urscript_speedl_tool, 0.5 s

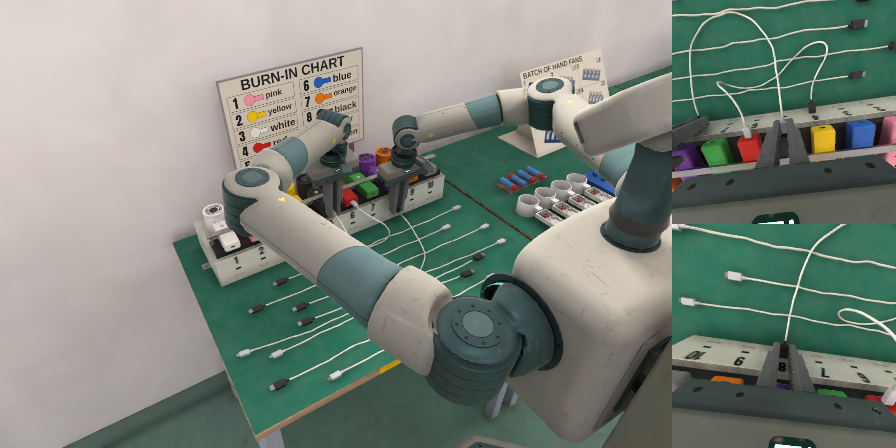R 137 804 1082, -6 99 10, -87 0 -49, 16. L -47 729 981, -5 99 10, -87 0 -49, 12. Base. Camera 1657, -3 62 78, 100 5 0

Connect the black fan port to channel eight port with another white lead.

speedl(in_tool([-0.002, -0.001, -0.007, 0.00, 0.00, 0.00]), a=5) # right
rq_move(193) # right
speedl(in_tool([-0.002, 0.000, -0.006, 0.00, 0.00, 0.00]), a=5) # left
rq_move(201) # left
set_base([-0.001, 0.000, 0.000])
